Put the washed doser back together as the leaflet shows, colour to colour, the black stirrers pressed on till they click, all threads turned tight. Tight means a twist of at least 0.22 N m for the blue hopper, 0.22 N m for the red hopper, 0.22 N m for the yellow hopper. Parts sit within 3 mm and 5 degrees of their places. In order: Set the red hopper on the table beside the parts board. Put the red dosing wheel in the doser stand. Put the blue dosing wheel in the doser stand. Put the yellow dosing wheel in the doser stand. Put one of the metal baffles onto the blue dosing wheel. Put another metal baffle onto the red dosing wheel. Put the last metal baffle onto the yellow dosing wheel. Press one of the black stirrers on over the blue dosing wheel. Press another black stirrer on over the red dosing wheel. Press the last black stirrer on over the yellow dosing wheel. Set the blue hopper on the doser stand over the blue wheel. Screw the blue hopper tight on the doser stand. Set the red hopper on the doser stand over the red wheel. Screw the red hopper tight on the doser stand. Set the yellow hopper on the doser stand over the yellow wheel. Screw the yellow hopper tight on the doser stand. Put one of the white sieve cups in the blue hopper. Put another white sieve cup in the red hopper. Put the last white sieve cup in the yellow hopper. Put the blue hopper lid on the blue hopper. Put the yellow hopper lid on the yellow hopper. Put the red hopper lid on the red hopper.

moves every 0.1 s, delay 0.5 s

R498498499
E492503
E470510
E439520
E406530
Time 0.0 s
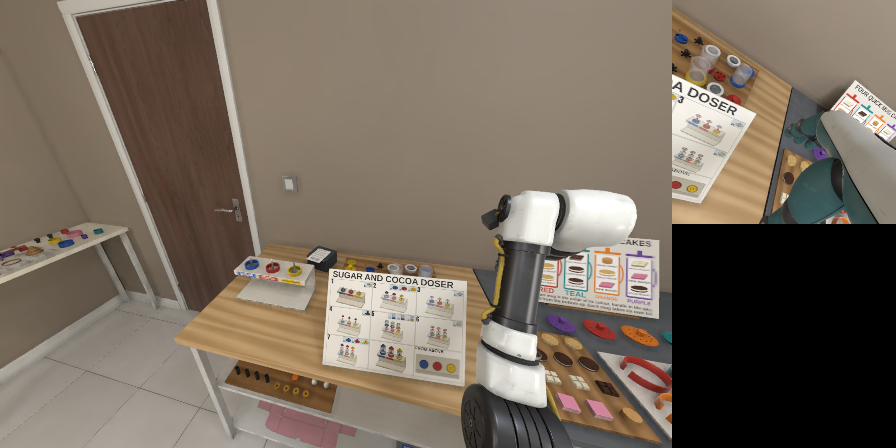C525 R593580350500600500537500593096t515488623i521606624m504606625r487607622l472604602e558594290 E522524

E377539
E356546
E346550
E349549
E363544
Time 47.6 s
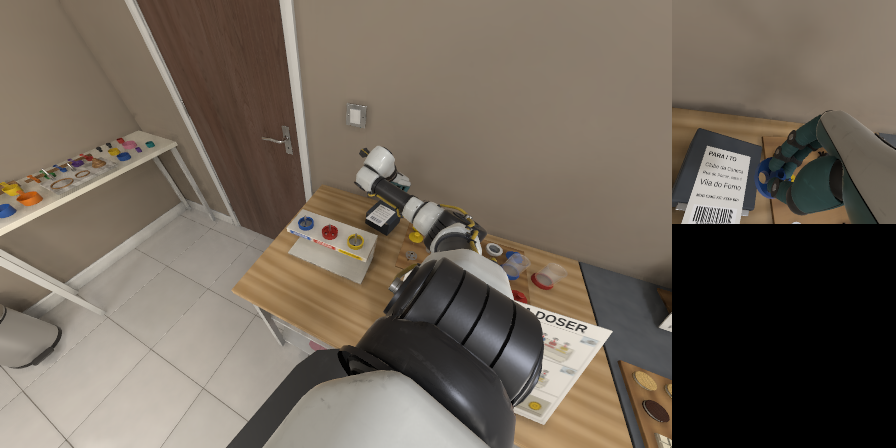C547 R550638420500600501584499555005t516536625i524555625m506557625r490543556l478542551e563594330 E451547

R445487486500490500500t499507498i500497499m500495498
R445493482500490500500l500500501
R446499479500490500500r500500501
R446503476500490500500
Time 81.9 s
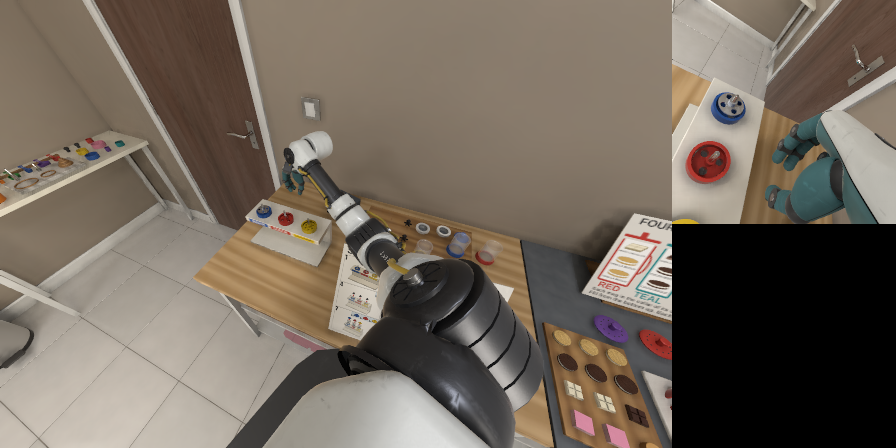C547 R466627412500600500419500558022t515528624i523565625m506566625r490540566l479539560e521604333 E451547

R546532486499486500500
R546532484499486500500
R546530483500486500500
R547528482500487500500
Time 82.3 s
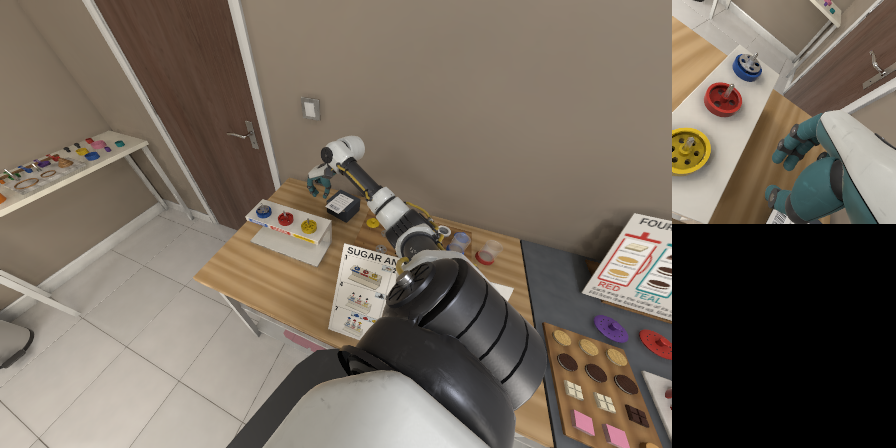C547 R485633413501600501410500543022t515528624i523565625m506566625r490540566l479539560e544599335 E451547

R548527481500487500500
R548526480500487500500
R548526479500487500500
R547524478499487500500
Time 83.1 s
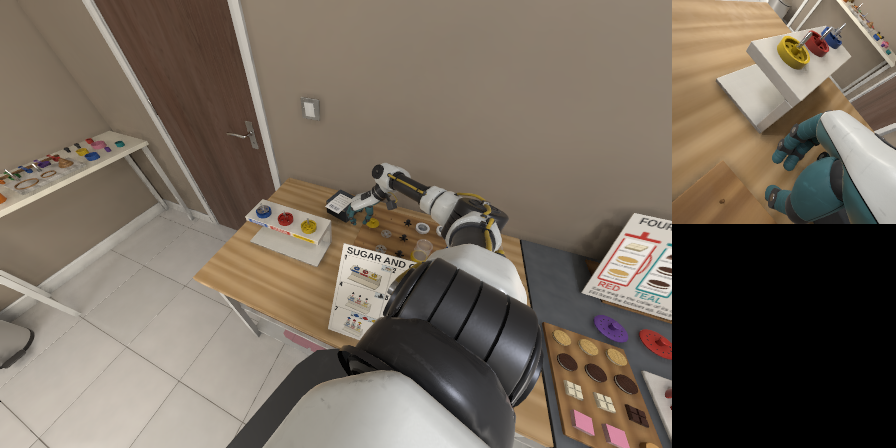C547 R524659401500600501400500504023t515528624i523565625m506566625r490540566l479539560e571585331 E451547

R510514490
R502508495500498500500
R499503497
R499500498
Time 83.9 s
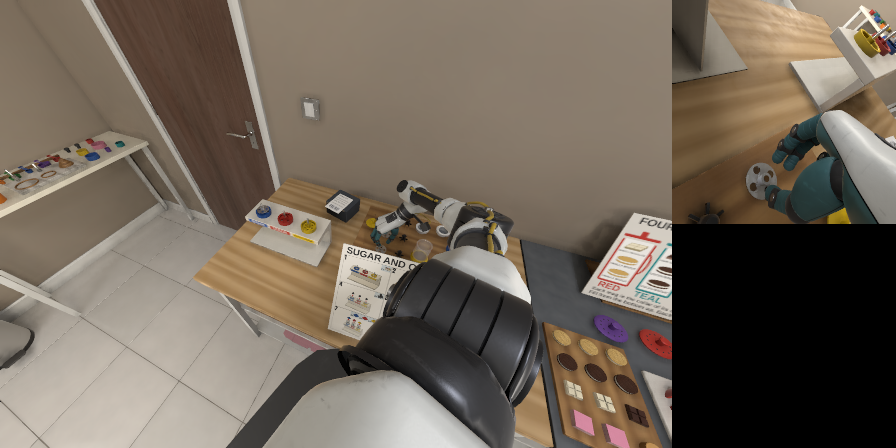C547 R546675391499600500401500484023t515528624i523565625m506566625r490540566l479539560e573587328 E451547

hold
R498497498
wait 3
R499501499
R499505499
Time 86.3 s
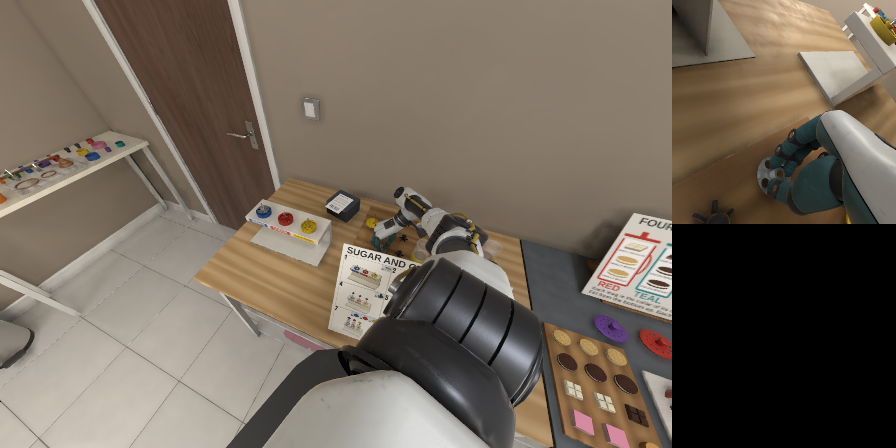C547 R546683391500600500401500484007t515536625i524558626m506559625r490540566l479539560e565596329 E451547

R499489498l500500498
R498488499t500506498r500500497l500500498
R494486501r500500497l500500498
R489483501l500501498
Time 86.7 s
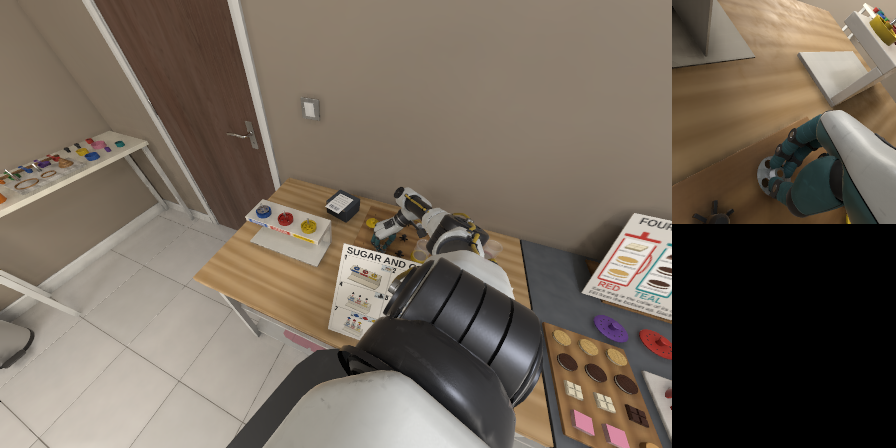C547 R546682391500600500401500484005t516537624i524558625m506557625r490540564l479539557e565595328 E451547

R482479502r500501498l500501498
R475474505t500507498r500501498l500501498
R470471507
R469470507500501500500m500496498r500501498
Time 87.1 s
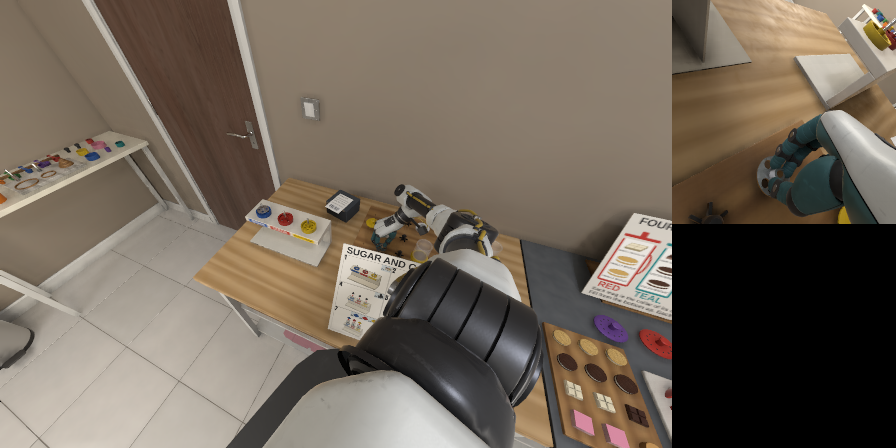C547 R546679391500600500401500484005t515537624i523558625m506557625r490540560l479540555e568593328 E451547

R468470507l500501499
R468469507i500496499r499501499
R469470507500501500500r499501499
R469470506
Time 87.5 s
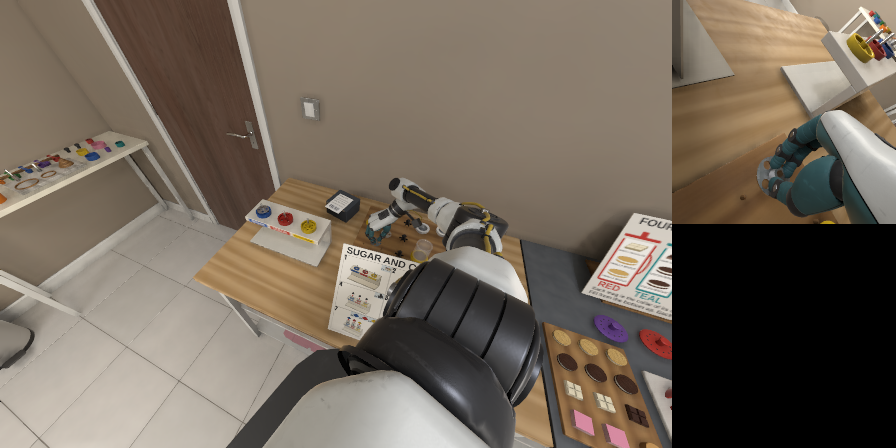C547 R539672392500600500401500484005t515537624i523558625m506557625r490541558l478541553e571589328 E451547

R468470505t501508498r500501499
R467471503500501500500
R467472502r500501500
R467473501
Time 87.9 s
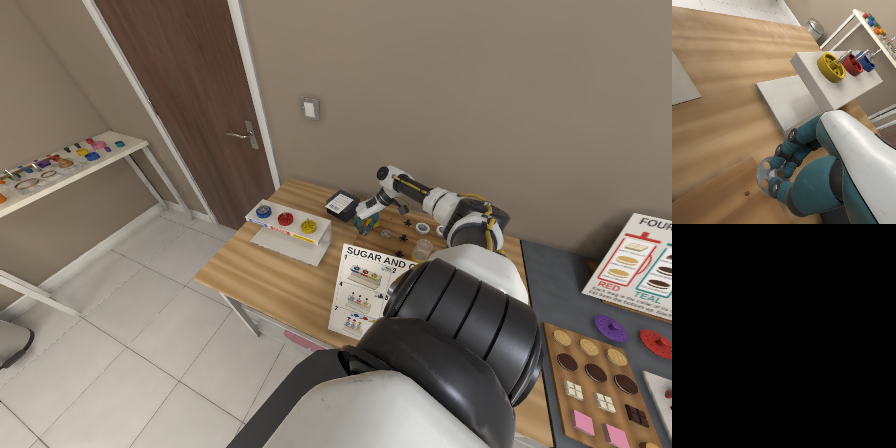C547 R526660396500600500401500485005t515537624i524558625m506556625r490542556l478542551e571585330 E451547

R466474500500501501500
R464476498
R463478498501501500500
R462479498501501500500
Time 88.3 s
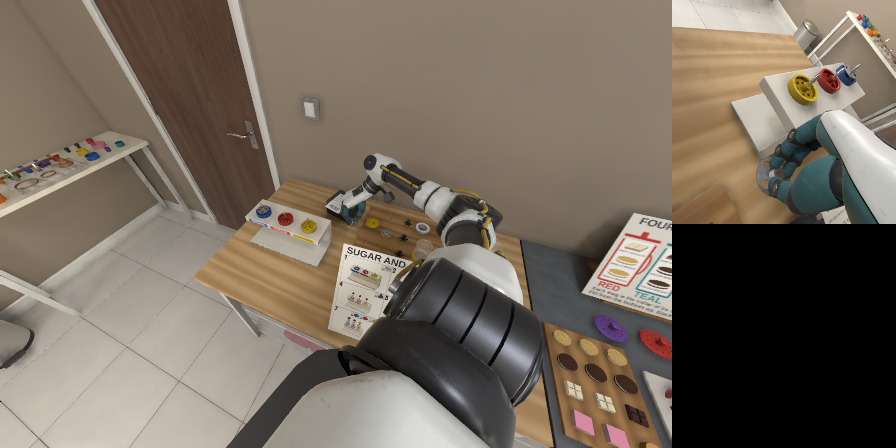C547 R515650398500600500401500486005t515537624i524557625m507556625r490543556l478542551e568585332 E451547

R461480499500501500500
R461481499500502500500
R460482500
R460484501
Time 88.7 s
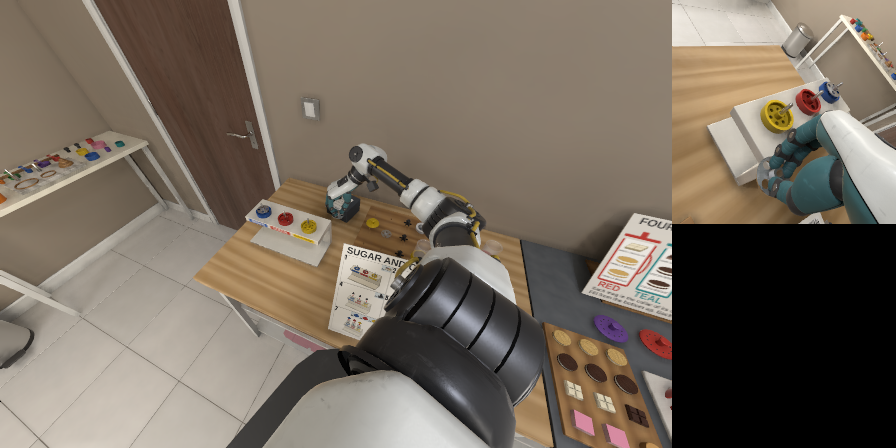C547 R500639398500600500401499487005t516537624i524558625m507556625r490543556l478542551e563589334 E451547

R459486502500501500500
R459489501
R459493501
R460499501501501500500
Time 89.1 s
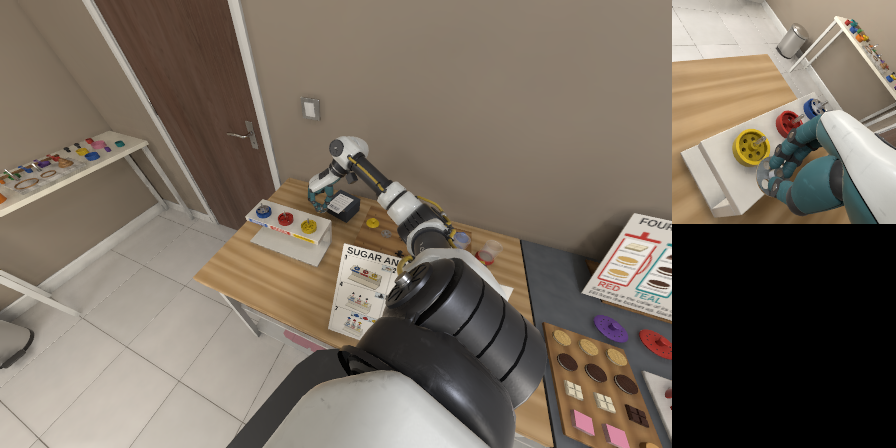C547 R485632398500600500401500490005t516537624i524558625m507556625r490543556l478542551e551595336 E451547

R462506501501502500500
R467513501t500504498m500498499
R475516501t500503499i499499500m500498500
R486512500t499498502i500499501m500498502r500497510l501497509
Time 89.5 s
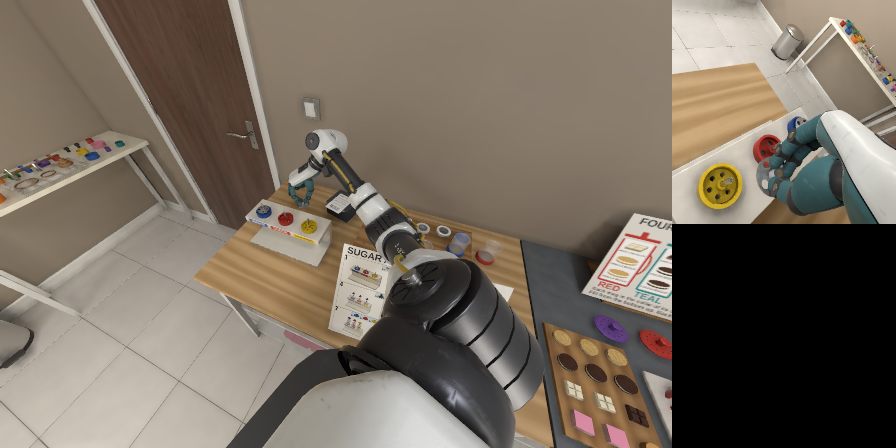C547 R469628399500600500400500491005t516537624i524558625m507556625r490543556l478542551e532599337 E451547

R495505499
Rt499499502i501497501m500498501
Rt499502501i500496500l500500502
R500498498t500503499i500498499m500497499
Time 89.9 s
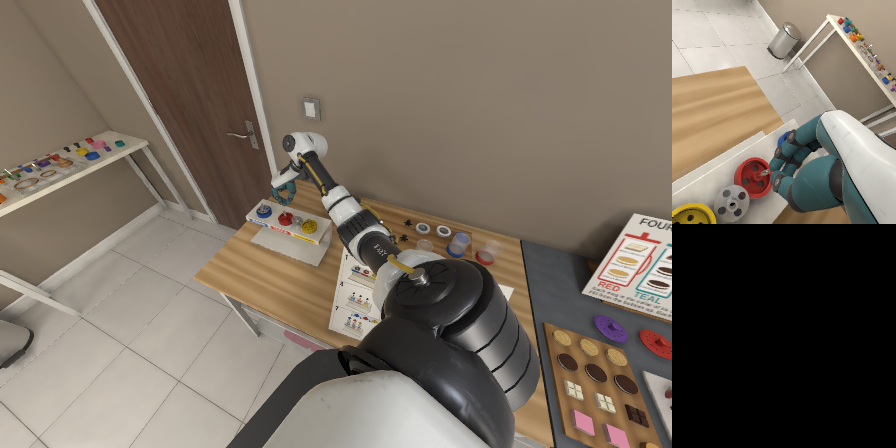C547 R455631400500600500400500492000t516544622i523555624m506553623r490543556l478542551e516600336 E451547

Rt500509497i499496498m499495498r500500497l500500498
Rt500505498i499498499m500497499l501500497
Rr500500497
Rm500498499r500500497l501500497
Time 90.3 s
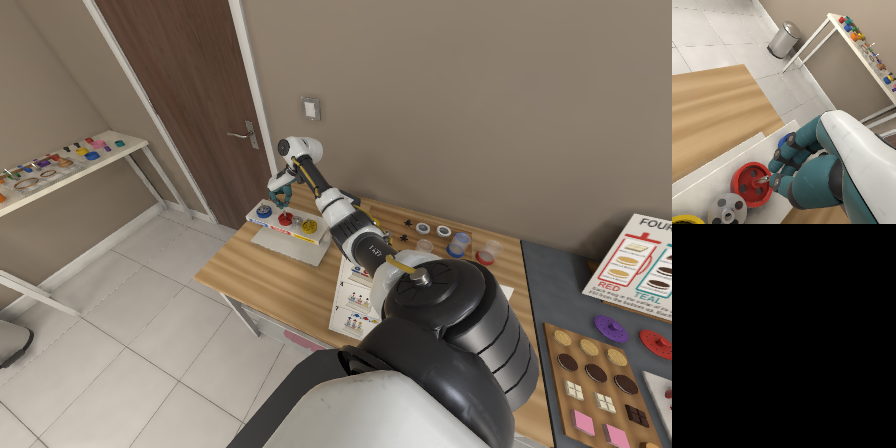C547 R453634400500600500400500492000t515541624i524553626m506551626r490540566l479539560e512600335 E451547

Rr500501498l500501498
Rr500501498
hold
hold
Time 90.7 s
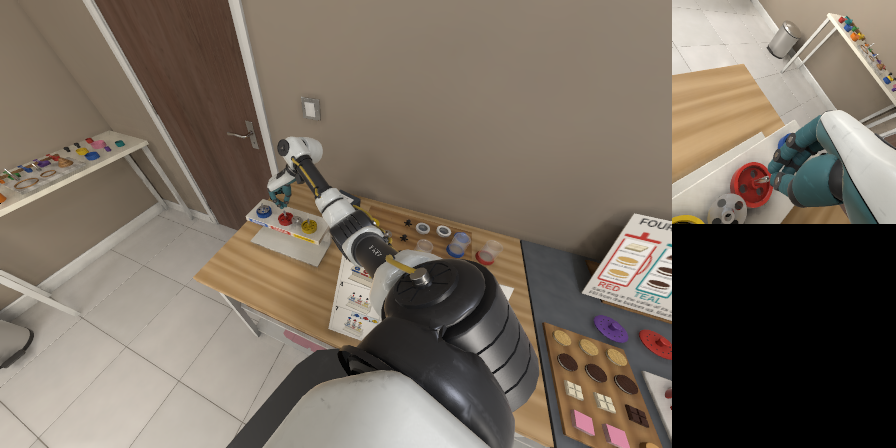C547 R453634400500600500400500492000t515543624i523552625m507550626r490540563l479539557e512600335 E451547

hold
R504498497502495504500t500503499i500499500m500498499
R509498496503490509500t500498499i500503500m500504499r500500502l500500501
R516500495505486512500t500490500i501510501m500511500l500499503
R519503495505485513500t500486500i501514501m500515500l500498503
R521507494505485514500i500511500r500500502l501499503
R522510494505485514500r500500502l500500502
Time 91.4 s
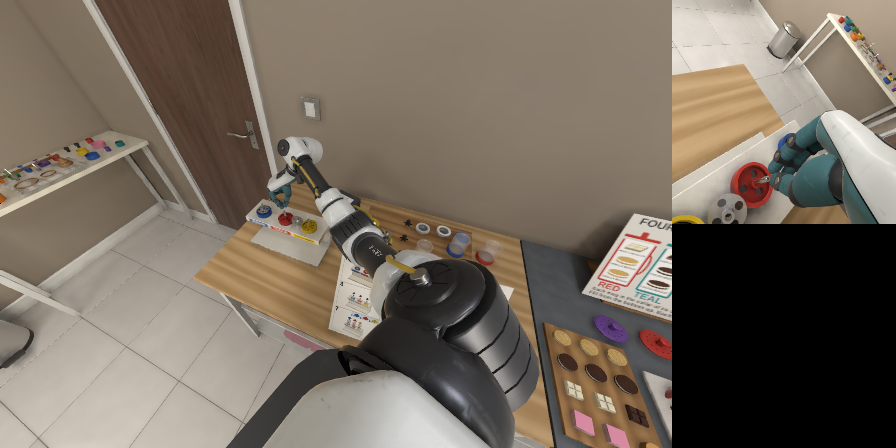C547 R453634400500600500400500492000t515543624i523552625m506550625r490541561l479540555e512600335 E451547

R522512494504485513500r500500502
R520512495504486512500r500500502l500500501
R516510495503489509500
R511507496503493507500
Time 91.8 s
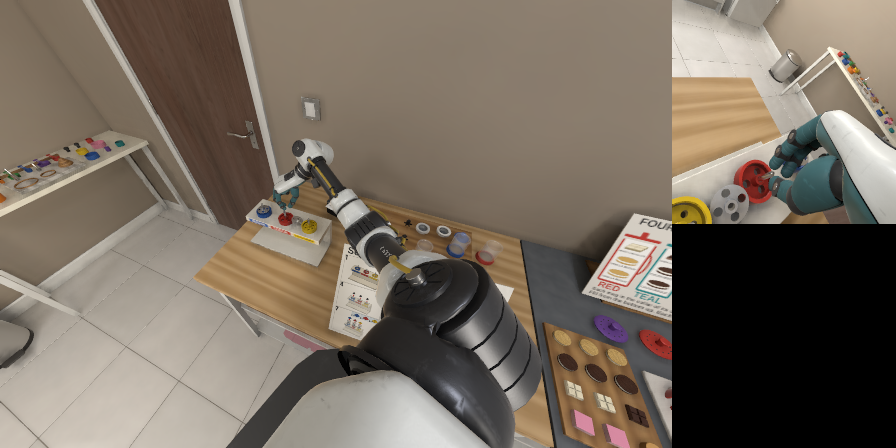C547 R457635399486599505404487476010t515535624i524560626m506560625r490541562l478539557e522601336 E451547

R507504497502496504500
R504501497501498502500
hold
R501498498
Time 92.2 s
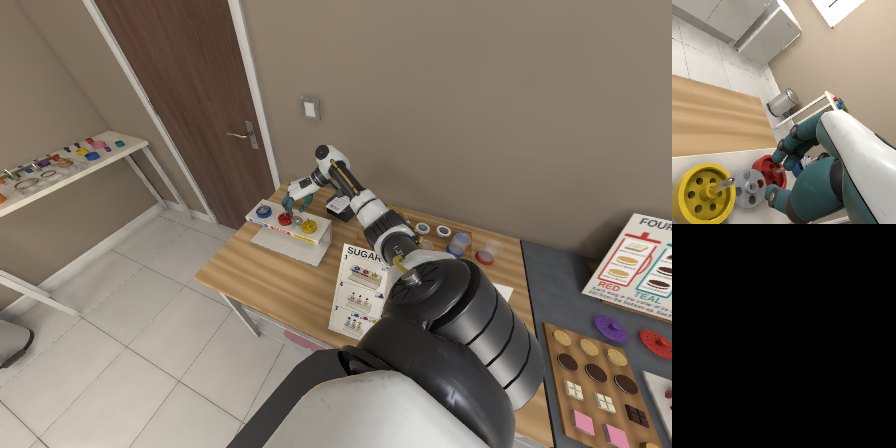C547 R465640398467594505414473456022t515528624i523566625m506566625r490541565l478539559e532600336 E451547

hold
hold
hold
hold
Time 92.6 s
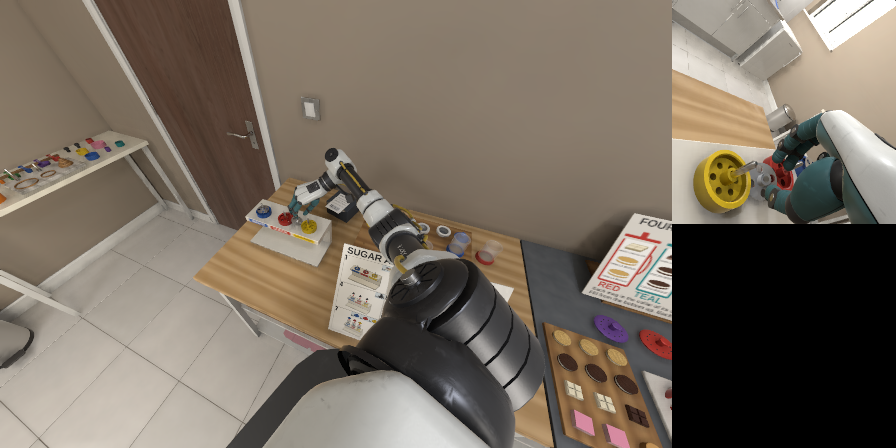C547 R468642397460592505420468449023t515528624i523566625m506566625r490541566l479539560e534600336 E451547

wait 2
R499501498
R498504498500499501500
R496508498
R494511499
R494512499
R495509499t500504500i500495500m500495500
R497506498
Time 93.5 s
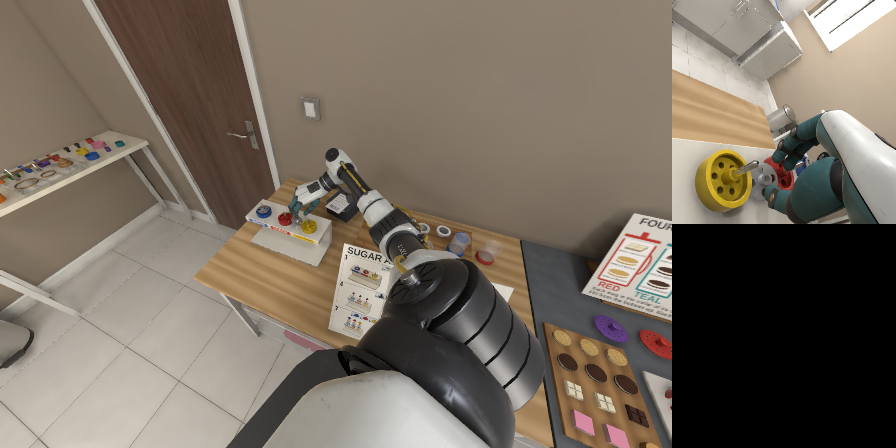C547 R468643397460592505420468449023t515528624i523566625m506566625r490541566l479539560e534600336 E451547

R499502498t500504500i500495500m500495500
Rt500504500i500495500m500495500
R500498498i500495500m500495500
Rt499503500i500495500m500495500
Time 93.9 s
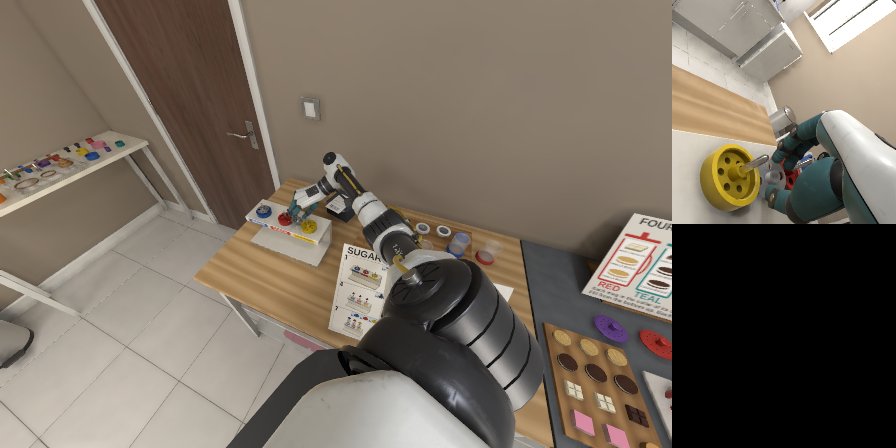C547 R466647397459591505421467448023t515528624i523566625m506566625r490541566l479539560e530600336 E451547

Rt499504500i500495500m500500499
Rt499499500i500494500
Rt500501500m500498500
Rt500504499i499498499m500495499l500500499
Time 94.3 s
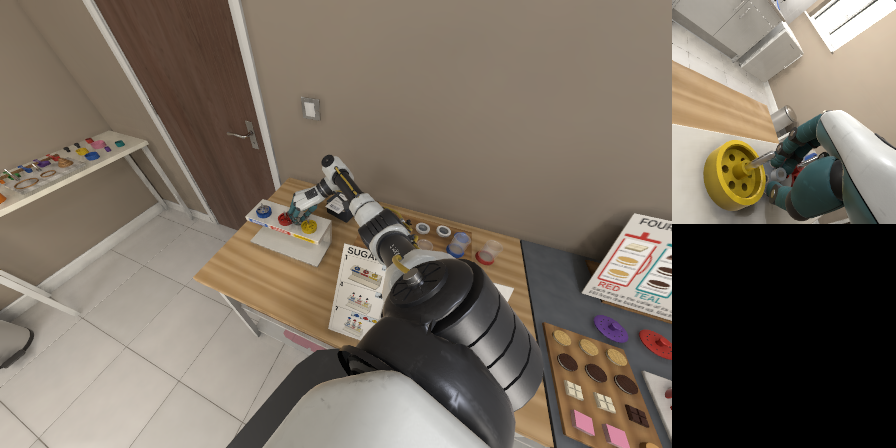C547 R465649397459591505421467448013t516532624i524560625m506560625r490541566l479539560e528600336 E451547

R500498499t501510497i499498498m499493498r500500497l501500497
R500497499t501511496i499498498
R500495498500501499500t501511496i499496498m499493497r500500497
R500492498t501510497r500500497l501501497
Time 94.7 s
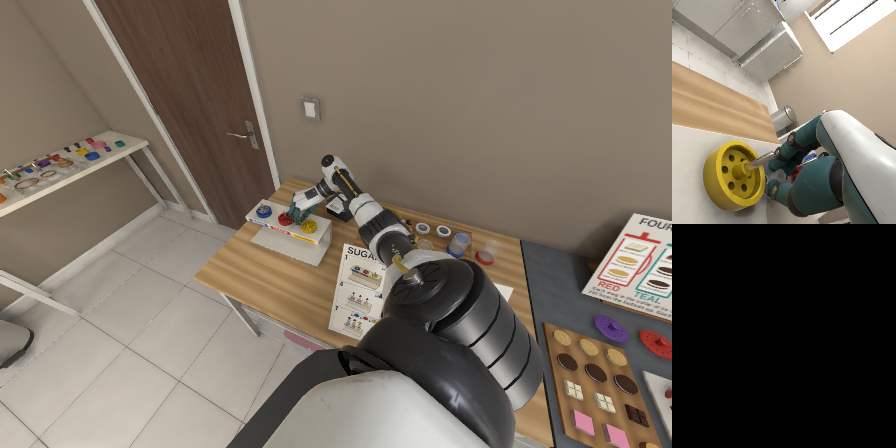C547 R465649397459591505421468448007t515535625i524555626m506559625r490541566l479539560e528600337 E451547

R499490498499502497500
R499488498499503495500t500509498r500500497
R497485498498505493500r500500497l500500498
R497483499497507490500
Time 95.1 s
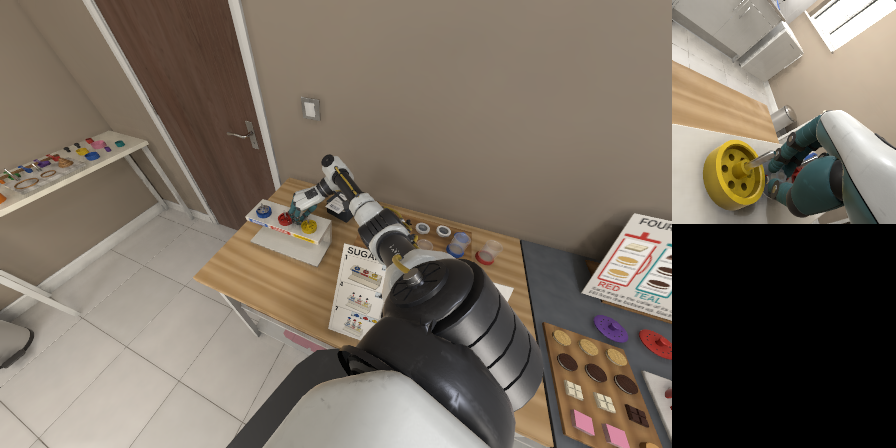C547 R465649398460591505421468448005t515536624i524554625m506557626r490541563l479539557e528600337 E451547

R495481499497509488500r500501497l500500498
R494480499497509487500
R492481499496509487500
R490482501496509487500t499510497r499501499l500501499
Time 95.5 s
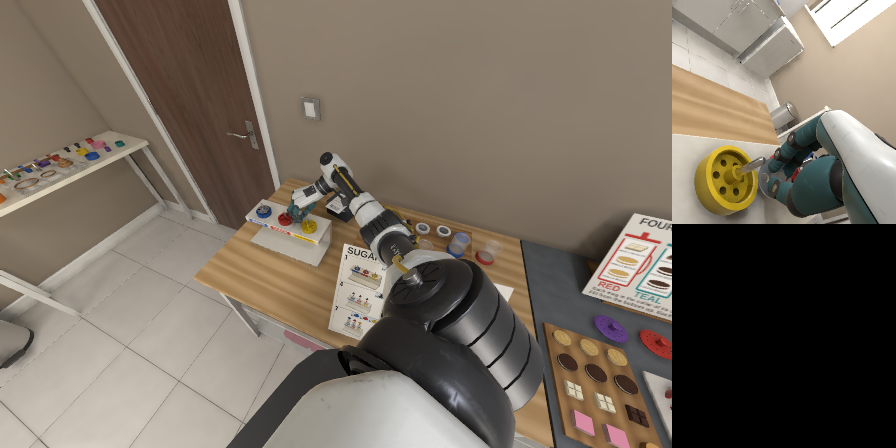C547 R465647397462592505419469450004t516536624i524554625m506557625r490541561l479540555e529600336 E451547

R488486502497508488500
R485489502498506490500
R483492502498505492500r500501499l500501499
R482494503499504494500
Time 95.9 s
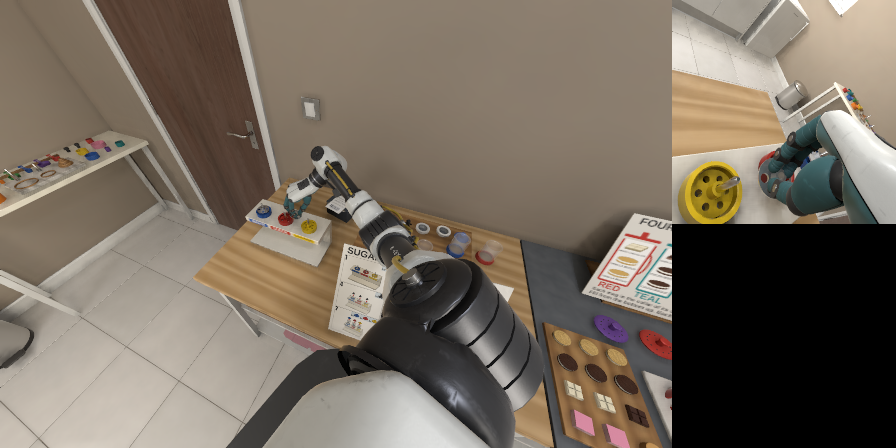C547 R464641398478597504410482461004t516536624i524554625m506557625r490541557l479540552e528601336 E451547

R484497502
R488499501500501499500
R492501500
R496501500
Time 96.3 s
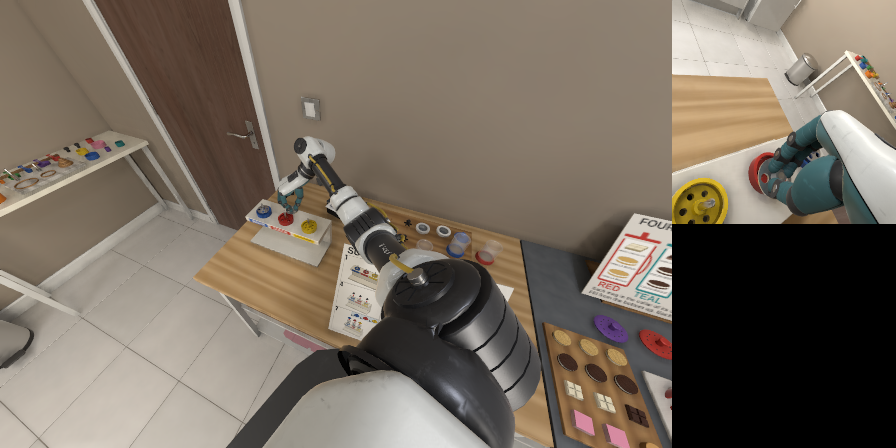C547 R461636398493600501404494471004t515536624i523554625m506557625r490542557l479541552e518599337 E451547

R498501499
hold
hold
hold
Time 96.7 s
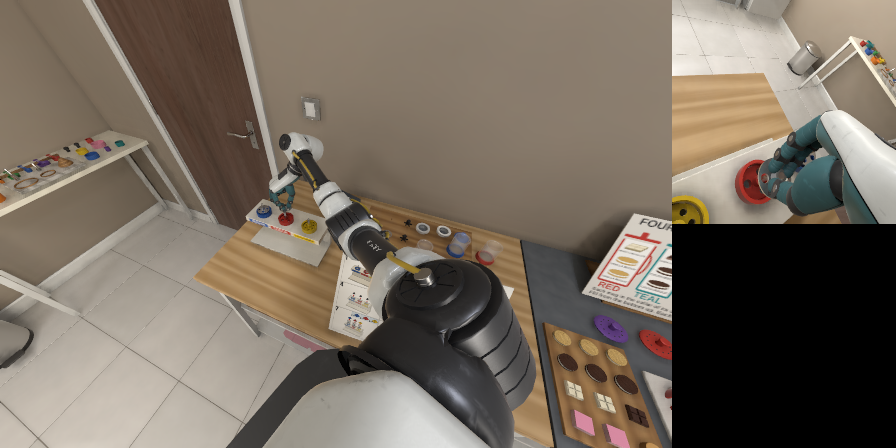C547 R454635400500600500403500475004t515536624i523553625m506557625r490543556l478541551e509595337 E451547

R500499497
R499501496
R499504496
R500506497
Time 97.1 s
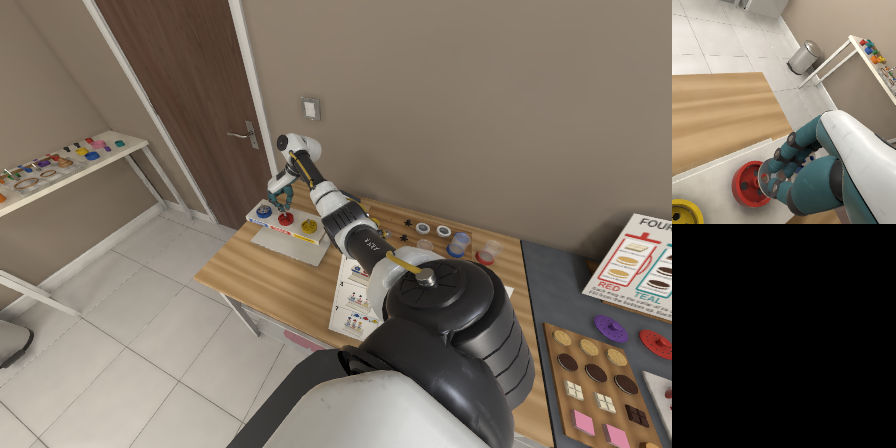C547 R453636400500600500403500476004t515536624i523553625m506557625r490543556l478541551e507595337 E451547

R501509498
R501511498
R500512498
R500511498
R500508499
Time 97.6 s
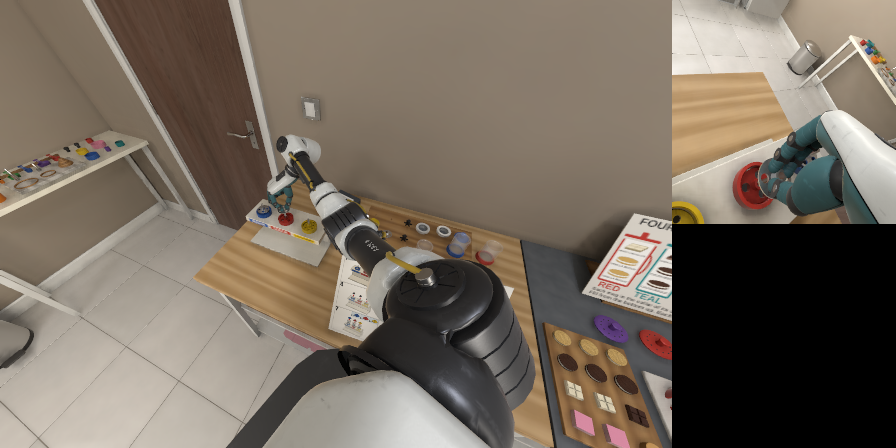C547 R452637400500600500403500476004t515536624i523553625m506557625r490543556l478541551e507595337 E451547

R500506498t499508497i499497499m500495498
R500502498t500503499i500499499m500498499
R500501498t500499500i500501500m500501500
Rt500497500i500503500m500503500
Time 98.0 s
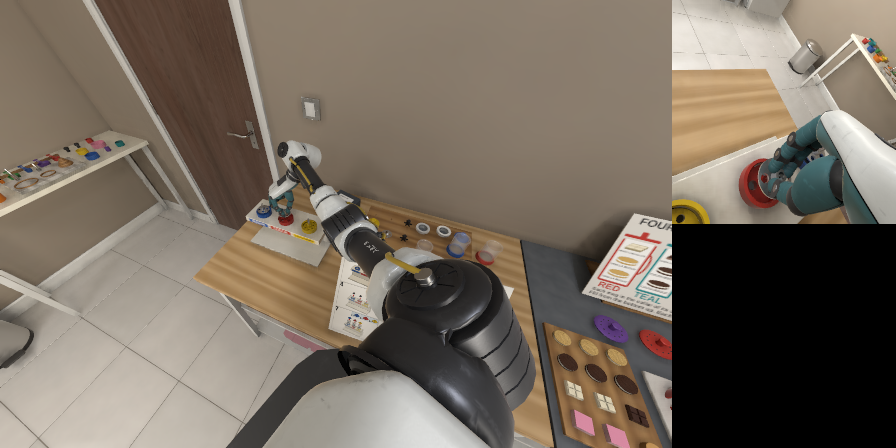C547 R452642400500600500403500476004t515536624i523553625m506557625r490543556l478541551e507596336 E451547

Rt500495500i500505500m500505500
Rt500493500i501510500m500507500r500500503l500500503
Ri500508500r500499504l500499503
Rt500496500m501503500r500498507l501498506
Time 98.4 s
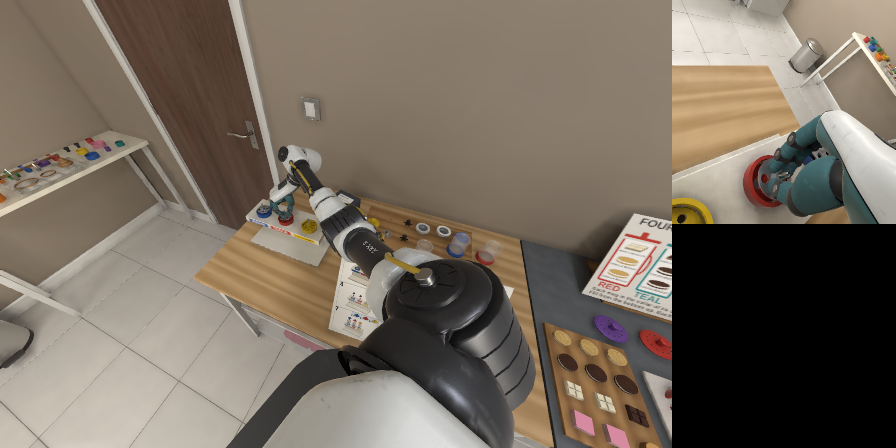C547 R452645400500600500403500476005t515535624i523554625m506557626r490543556l478541551e506596336 E451547

R501494498t500499500m501500500r500499504l500499503
R501487498t500501500r500501504
R502479498500501500500t500502500r500500502l500500502
R504473497500503500500r500500502
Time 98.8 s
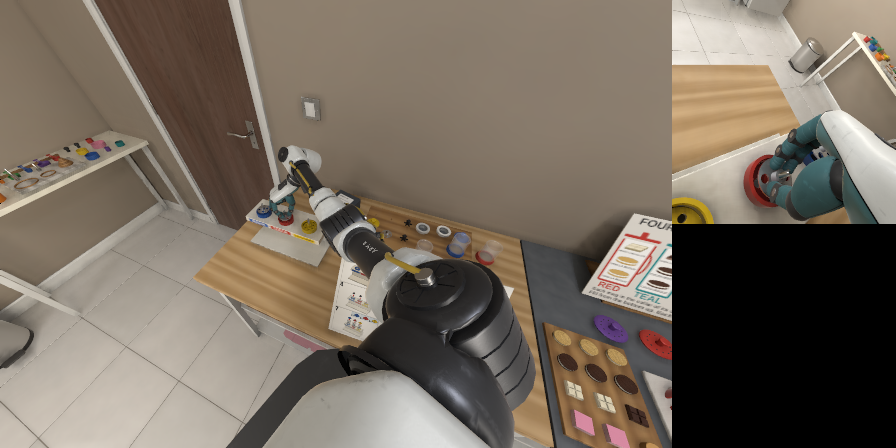C547 R452646400500600500403500476014t515531624i524559625m506562626r490543556l478541551e506596336 E451547

R515470496500507500500t500499500i500502501m500501500
R531470495500512500500t500499500r500499501l501500502
R546476494500516500500i500501500r500499501
R556485494500517500500
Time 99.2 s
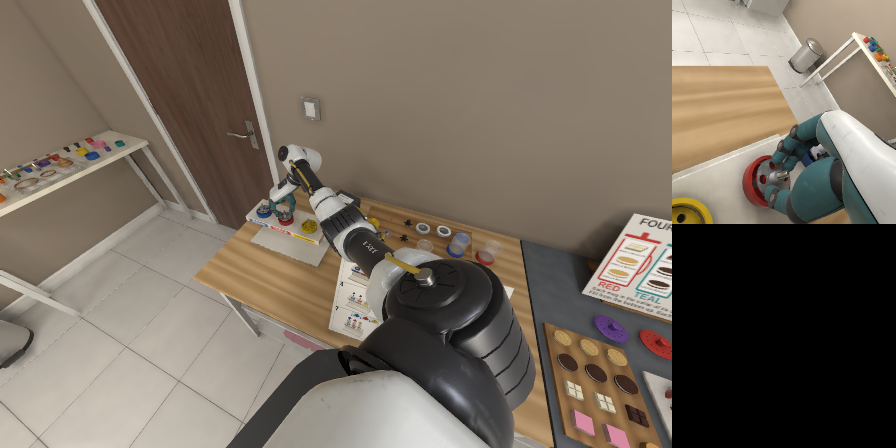C547 R452644400500600500403500476022t515528624i523564625m507565626r490541562l478540556e506596336 E451547

R559495494499517500500r500500501l500499501
R559503496499518500500r500500501
R553508500499519500500
R546512505500520500500
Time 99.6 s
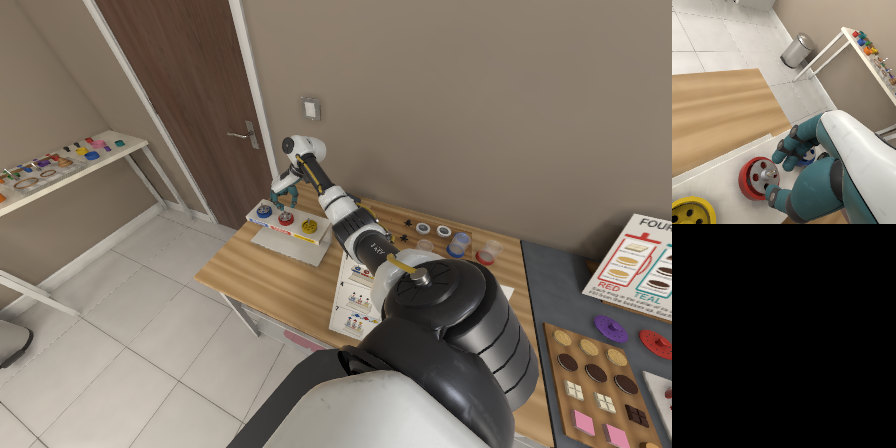C547 R458634399500600500401500484022t515528624i524566626m507565626r490541565l478540558e516599336 E451547

R540516509500520500500
R535520511500520500500
R533524514500521500500
R533526516500521500500
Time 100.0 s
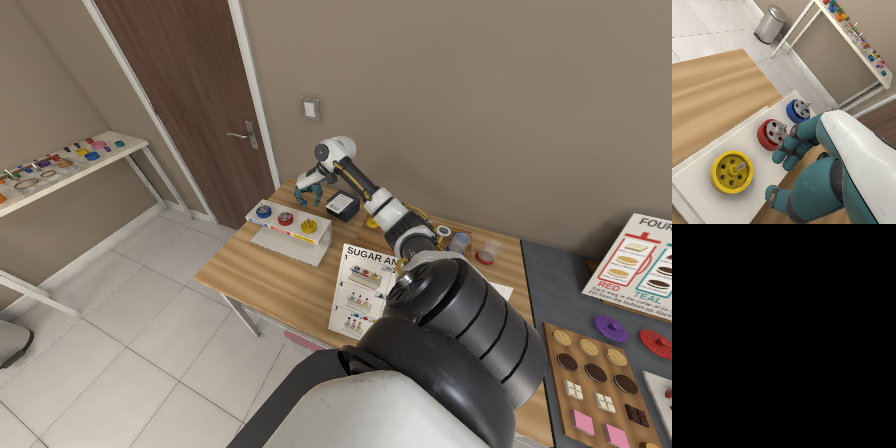C547 R480631398500600500400500508022t515528624i523565625m507565626r490540566l479539560e548599334 E451547

R537529516500520500500
R540530515500520500500
R545530515501520500500
R549528515501520499500
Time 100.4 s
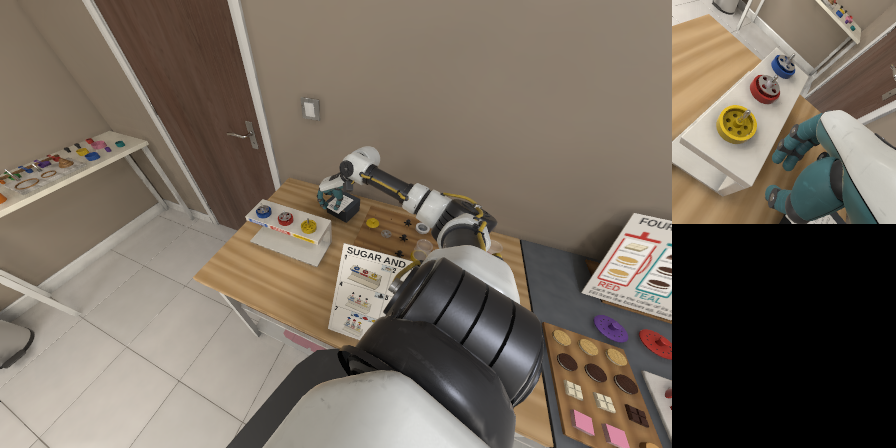C547 R496638402500600500406500535022t515528624i523565625m507565626r490540566l479539560e568587332 E451547

R551525514501518499500
R553522512500517499500
R554520507500516500500
R554519501500513500500
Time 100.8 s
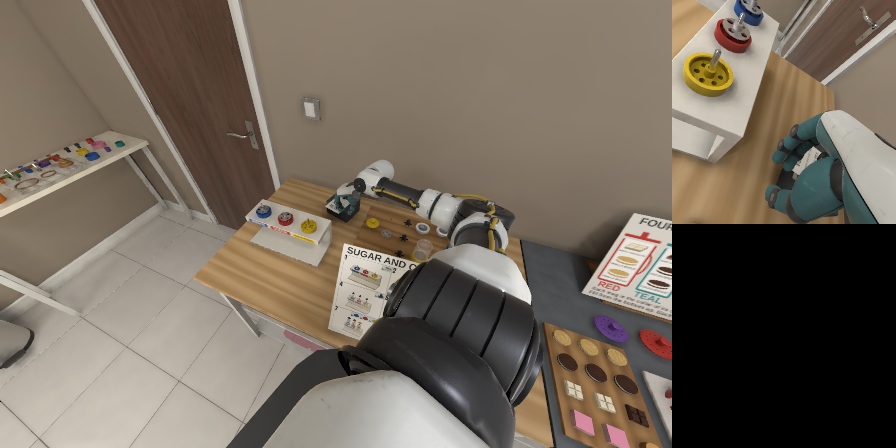C547 R511649408500600499420500559022t515528624i523565625m507565626r490540566l479539560e574585329 E451547

R550520493501510499500
R543521486501507499500
R529518484
R516515488500502500500
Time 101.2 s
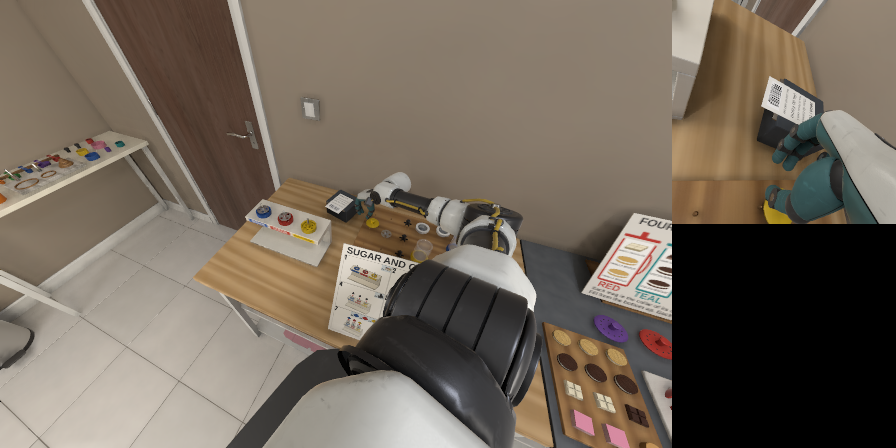C547 R530660415500600500437500578022t515528624i523565625m507565626r490540566l479539560e576585327 E451547

R504510492
R499505495
R498501497
hold
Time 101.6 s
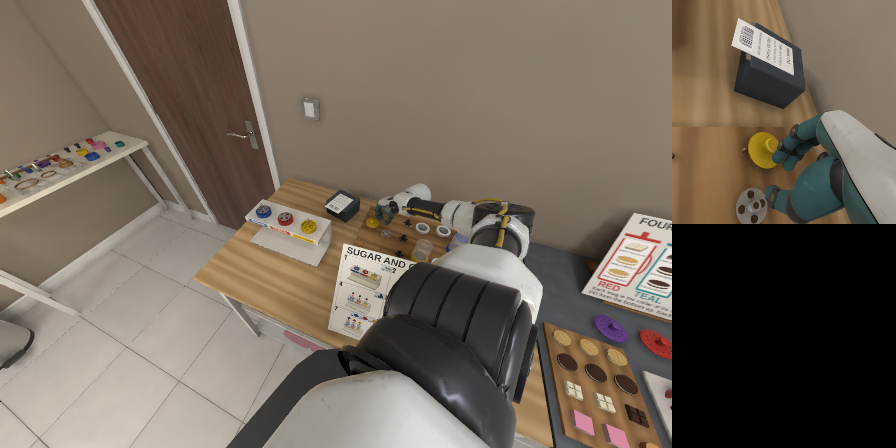C547 R550669414500600500449500586022t515528624i523565625m507565626r490540566l479539560e580581325 E451547

hold
hold
hold
hold
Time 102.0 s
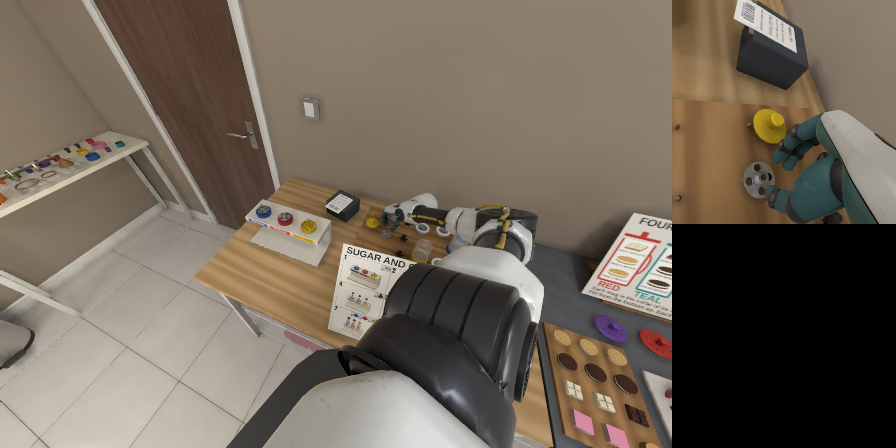C547 R555674411499600500451500587022t515528624i523565625m507565626r490540566l479539560e581583323 E451547

R497497499
hold
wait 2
R498501498
R497504498
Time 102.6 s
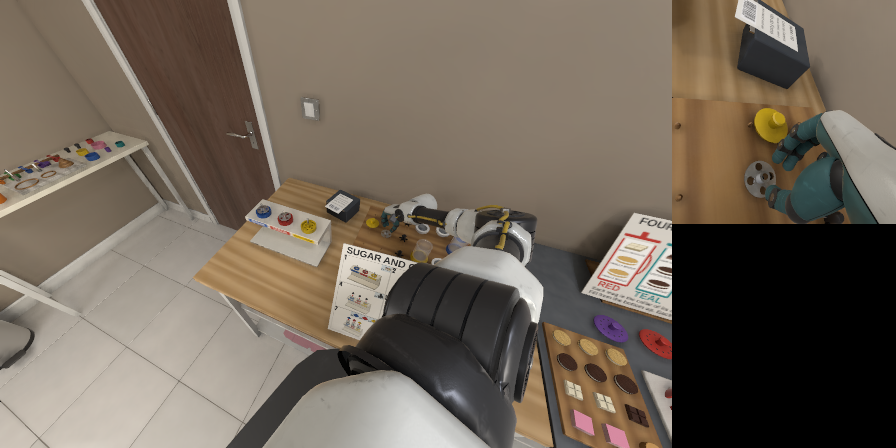C547 R555675411500600500451500587022t515528624i523565625m507565626r490540566l479539560e581584323 E451547

R497510498
R497513498
R498513498
R499511498t500505500i500496500m500494500
R499507498
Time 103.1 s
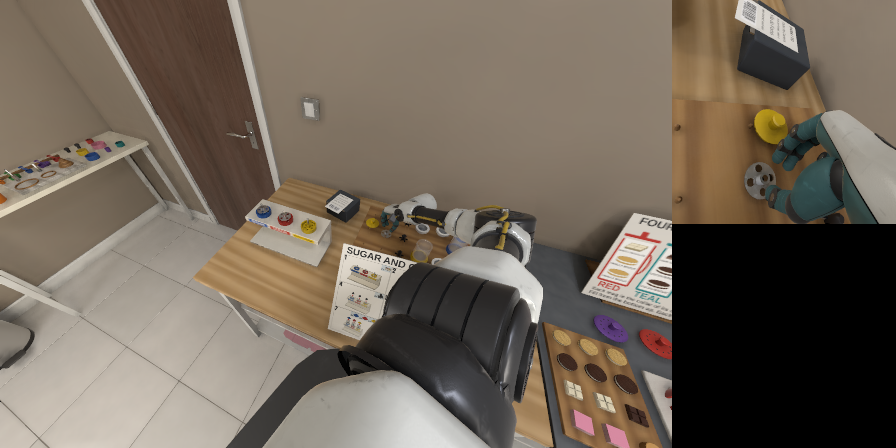C547 R554675411500600500451500587022t515528624i523565625m507565626r490540566l479539560e581585322 E451547

R498504498t500505500i500496500m500494500
Rt500504500i500496500m500494499
Rt500504500i500496500m500494500
Rt500505500i500496500m500499500
